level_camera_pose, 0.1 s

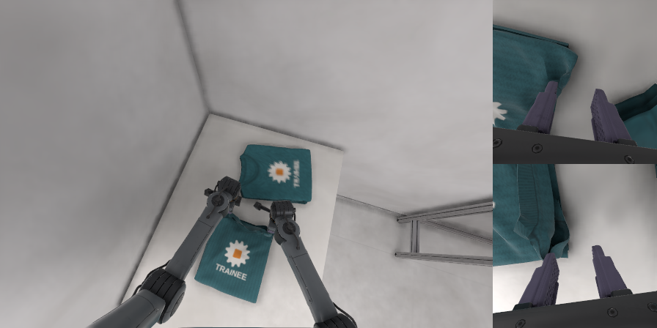R 115 934 76, -5 99 -15, 31 16 94, 44. L -70 925 158, -4 99 -14, 31 15 94, 44. Base. Head 0 69. Camera 1005, 0 93 36, 100 0 0
R529733269495599485531516594044 L482731290496599486531515594044 B500500500 E500500

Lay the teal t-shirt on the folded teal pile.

R529726270499600496531504595044 L482726288499600496531504595044
